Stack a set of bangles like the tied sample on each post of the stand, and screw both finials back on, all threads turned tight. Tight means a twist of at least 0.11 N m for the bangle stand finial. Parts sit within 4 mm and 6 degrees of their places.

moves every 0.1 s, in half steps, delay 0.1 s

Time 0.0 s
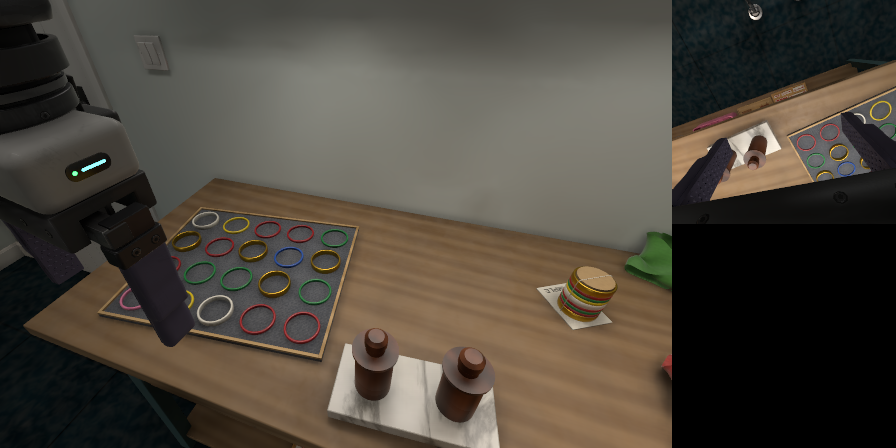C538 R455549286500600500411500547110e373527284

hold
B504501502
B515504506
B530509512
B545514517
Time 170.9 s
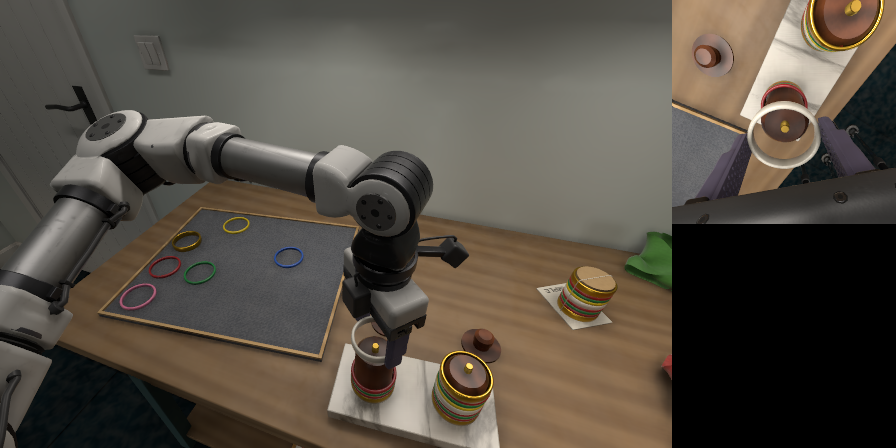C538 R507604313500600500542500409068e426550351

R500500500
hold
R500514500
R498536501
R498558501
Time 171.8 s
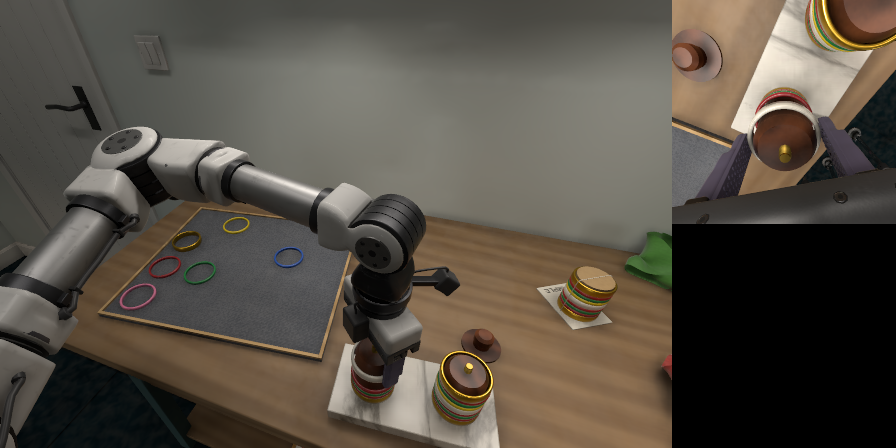C538 R507618313500600500542500409068e426557353

R500516500
hold
hold
hold
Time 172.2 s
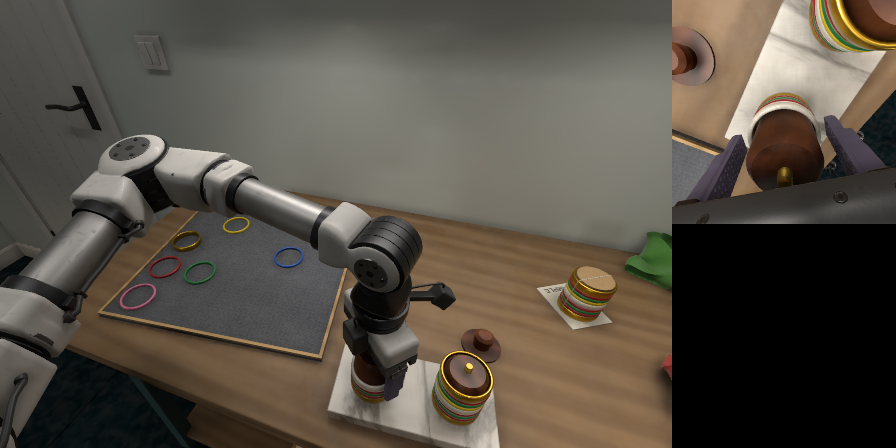C538 R507622313500600500542500409079e427559353

hold
R500470500
R498440501
R494414510
R481412525
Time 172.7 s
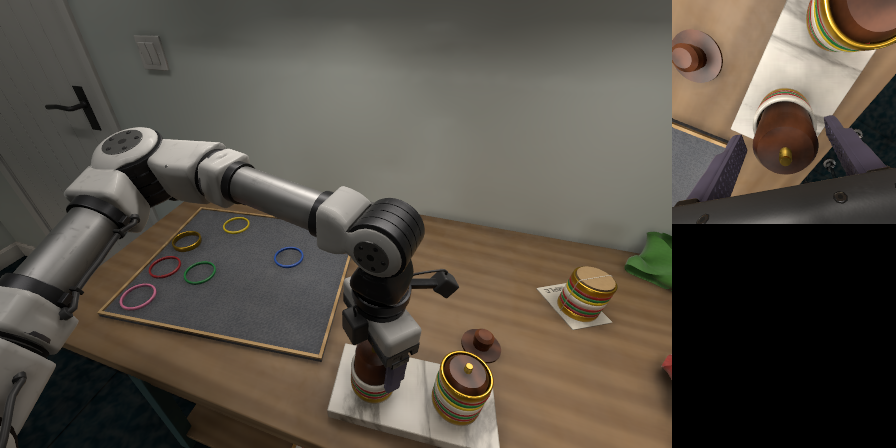C538 R507615314500600501542500409079e426556353

R458438560
R433476592
R419504612
R416514616e394534502
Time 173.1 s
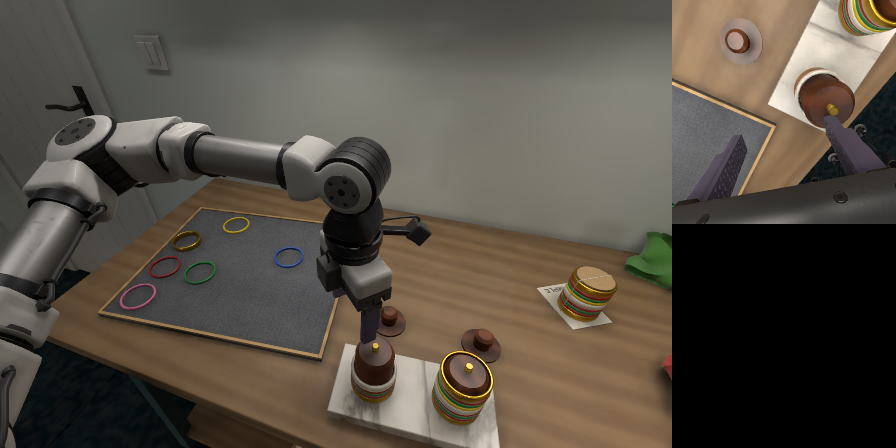C538 R497605327500600500542500409079e414552353

R417522613
R417526613
R417528613501502502500
R417528613
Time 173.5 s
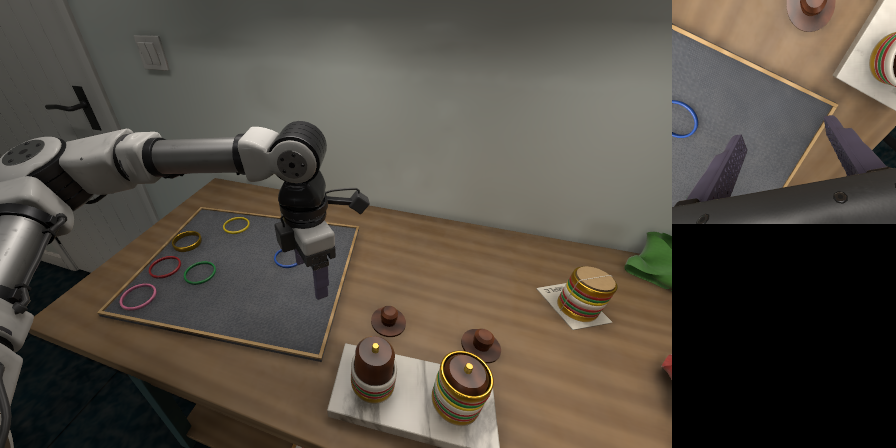C538 R479610353501600500541500409079e389560352

R419530612
R419528612500500500500
R419528612
R419528612
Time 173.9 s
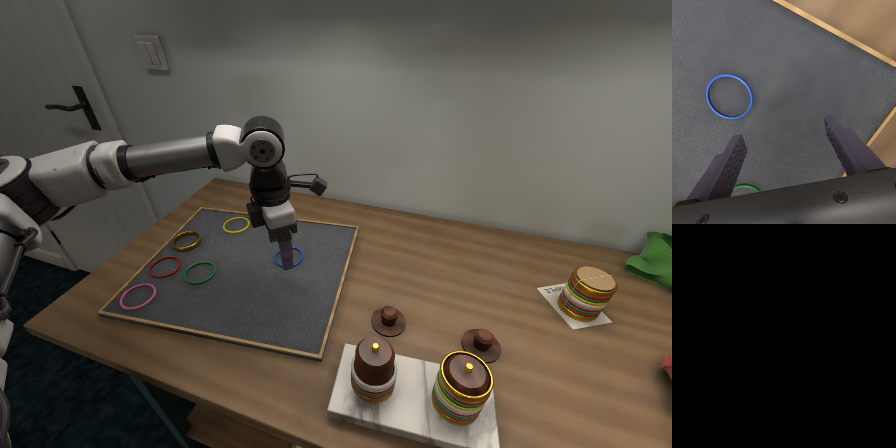C538 R464615373500600500541500409079e379564349

R419528612
R418528611
R419526612
R420528611
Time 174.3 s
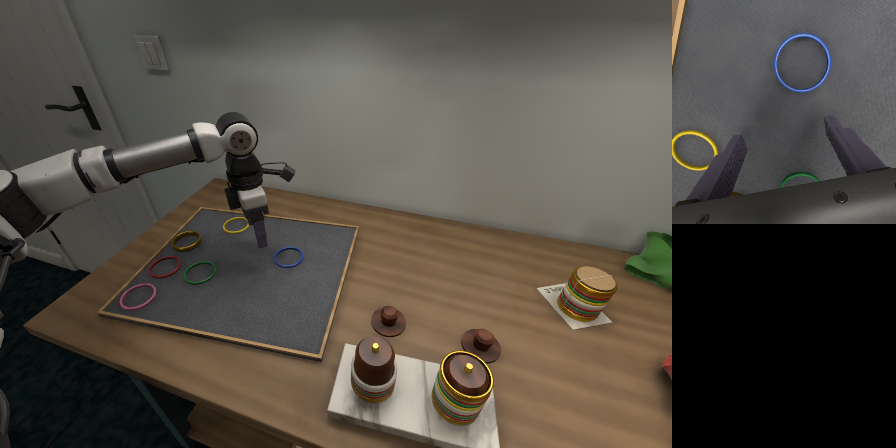C538 R446621398501600500541499409079e372568346

R422526611
R427526602
R441520584
R458514560
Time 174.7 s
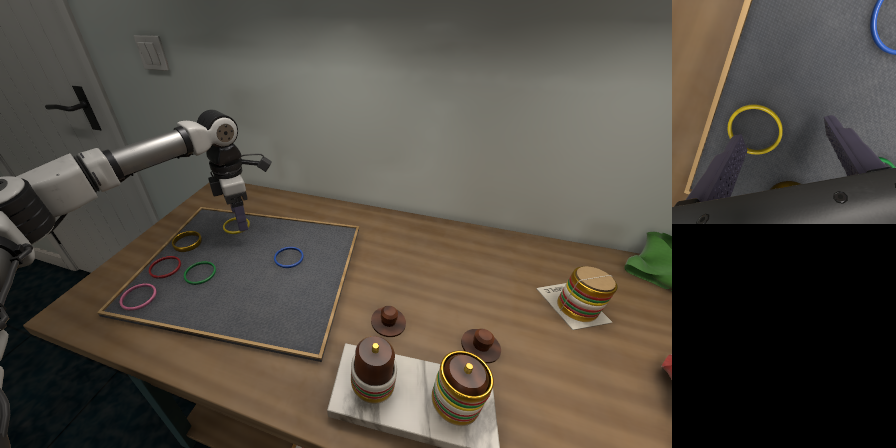C538 R431626418501600500541499409079e375571348

R481506534
R495502513
hold
hold
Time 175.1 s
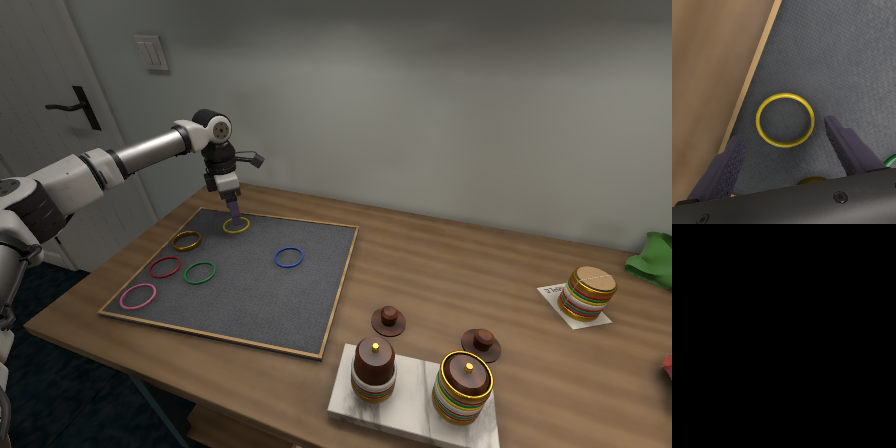C538 R428627422500600500541500409079e376572349

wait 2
R499518498
R499536498
R497546499
R498538501
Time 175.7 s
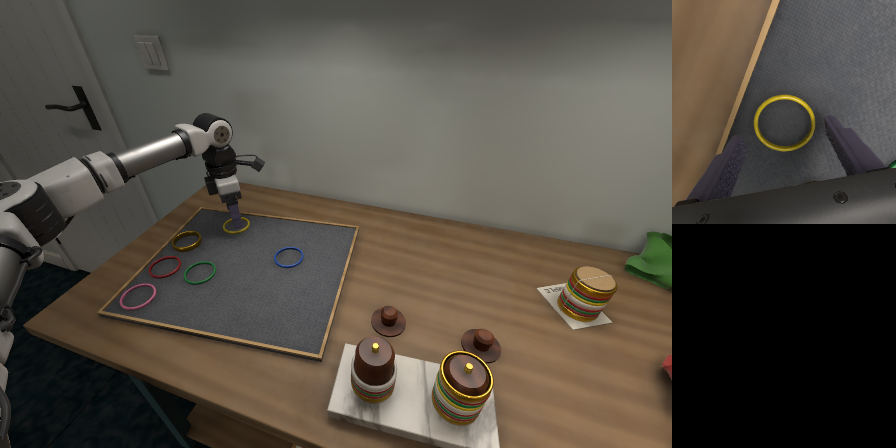C538 R428632422500600500541500409079e376574349

R500524500
hold
hold
R500500500500500500482
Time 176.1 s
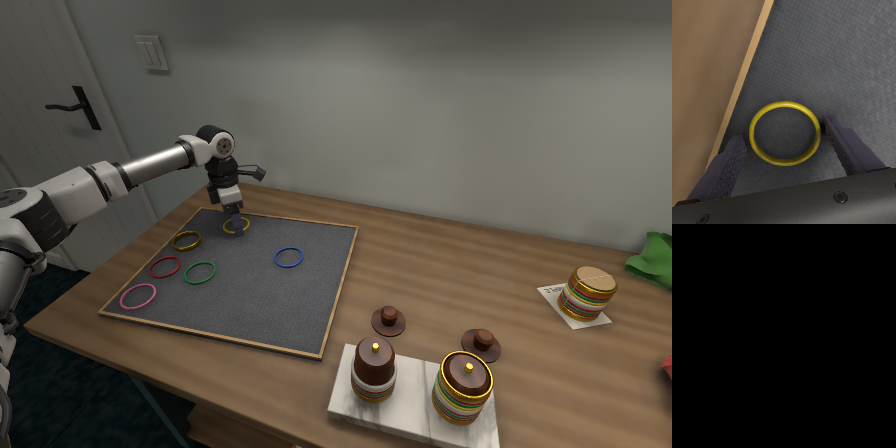C538 R428636422500600500541500409079e376576349

hold
hold
hold
hold
hold
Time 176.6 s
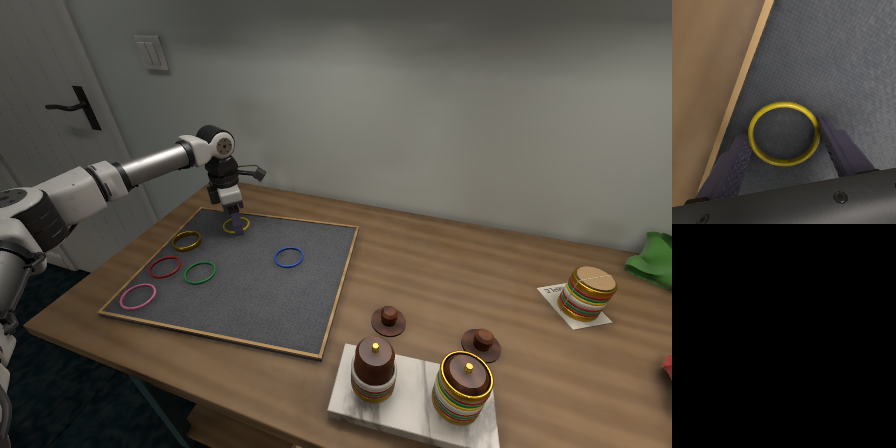C538 R428636422500600500541500409068e376576349

R500500500500500500492
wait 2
R503474496
R509450487
R531440458e488478494
R552450428
R569462407
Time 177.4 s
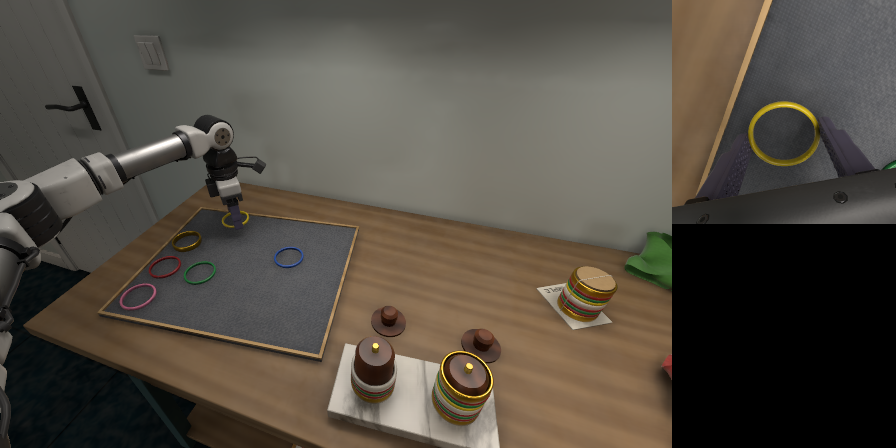C538 R432627417500600501541500409068e373572347

R573468398498500501500
R578474394
R578474394
R578474394
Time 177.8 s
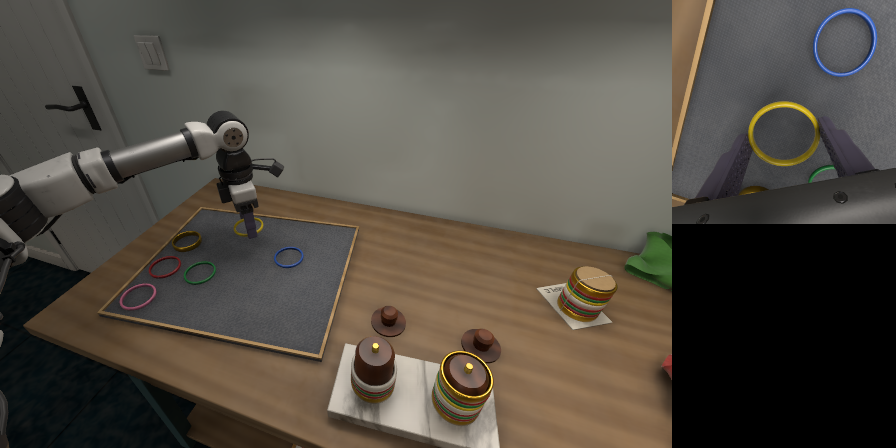C538 R445621399500600501541501409068e372569346

R578474394
R579474396
R579474396
R578474394
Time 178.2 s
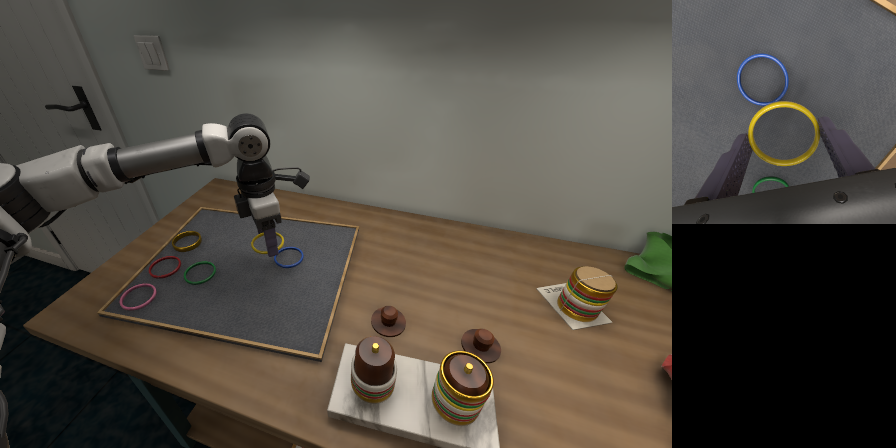C538 R462615376500600501541501409068e378564348

R578474394
R578474394
R578474394
R578474394
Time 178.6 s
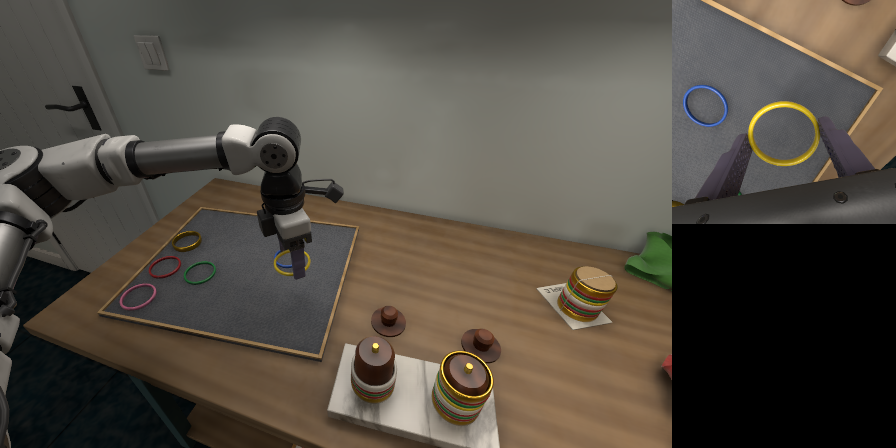C538 R475611357500600500541501409068e386560351

R577474397e584480513
R577478397
R578484394
R577490397
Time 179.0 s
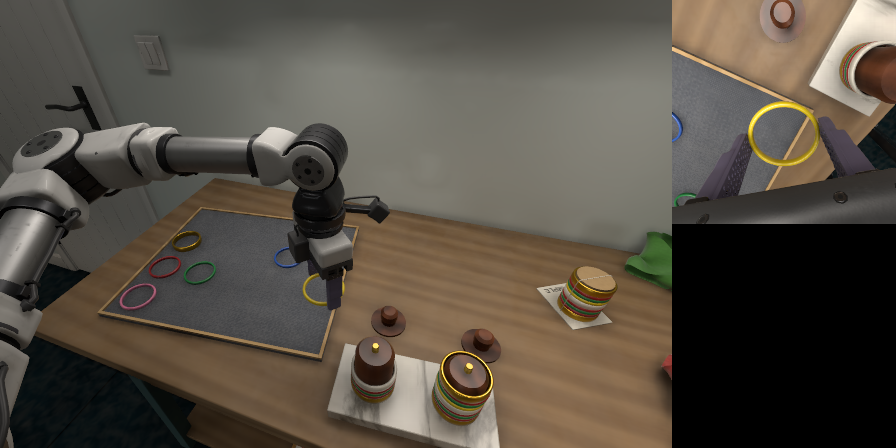C538 R490606336499600500541500409068e403555353

R571494404
R556498422
R540500445
R521500470
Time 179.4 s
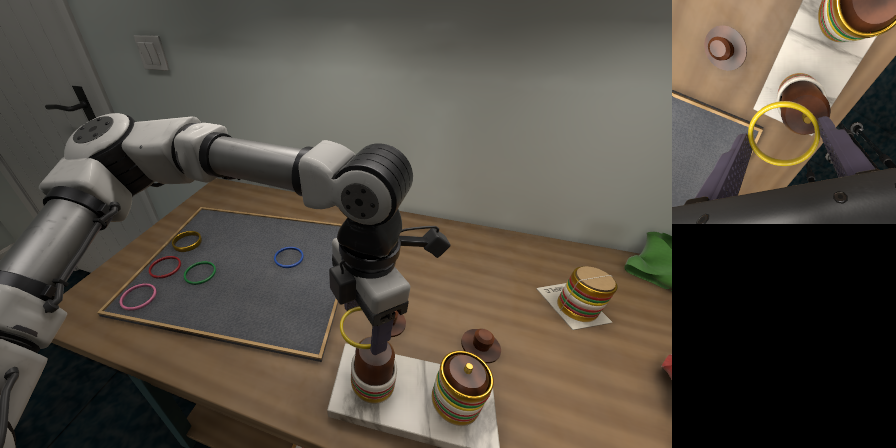C538 R504604317499600500541501409068e422551352

hold
hold
hold
hold
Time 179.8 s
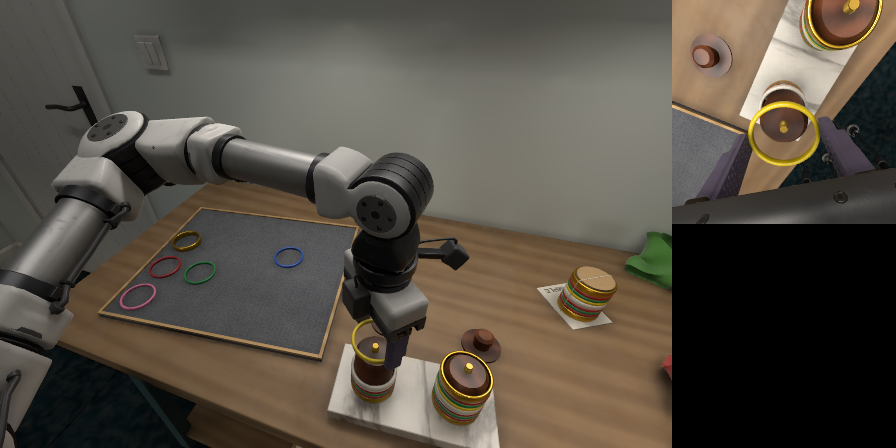C538 R507604313500600500541500409068e426550351

R501520502
R501542502
R501560502
R500562500
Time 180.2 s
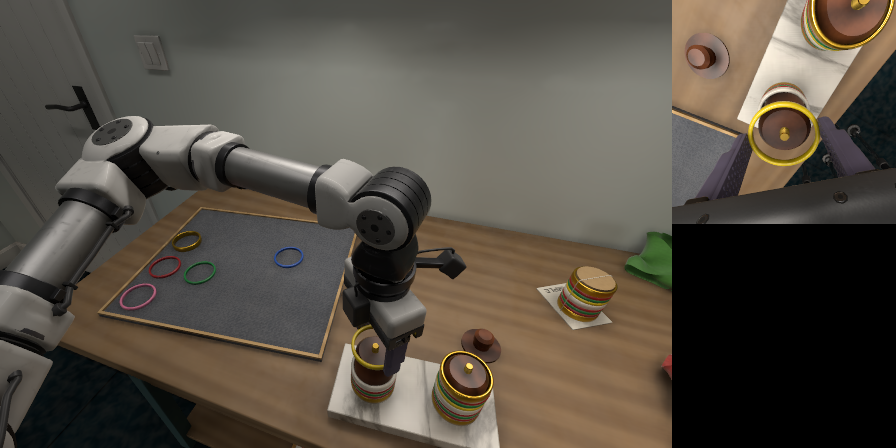C538 R507609313499600500541500409068e426552352

R500554500
R500540500501502497511
R500522500
hold
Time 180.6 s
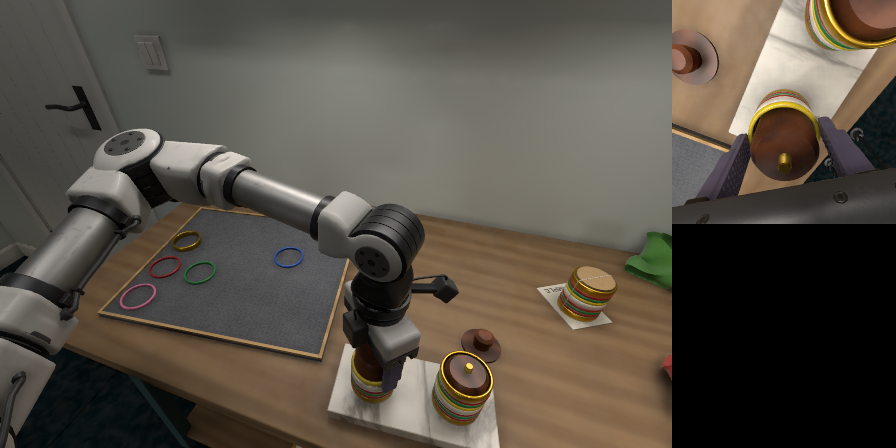C538 R507619313500600500540500408068e426557353

hold
hold
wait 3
R500474500
R498448501e496482495
